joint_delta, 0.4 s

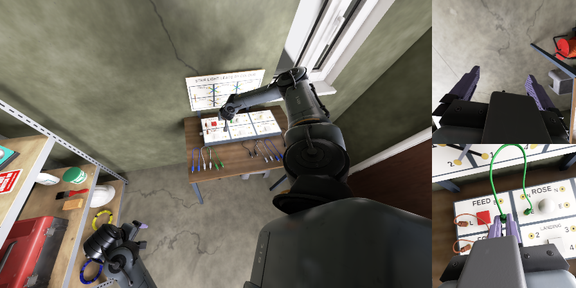R joints 60 85 -100 83 -31 -30 144, 386 -730 930, 27 -53 -81, -87 -50 4, 12. L joints 18 -5 -25 90 10 -108 15, 492 63 951, 0 0 -100, 0 -100 0, 94. Torso joints 549. Base. Head -69 57. Camera 185 -65 1669, 20 -50 -84, -93 -36 0

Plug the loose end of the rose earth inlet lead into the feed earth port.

R431420466360697498458488 B500500500 E500500
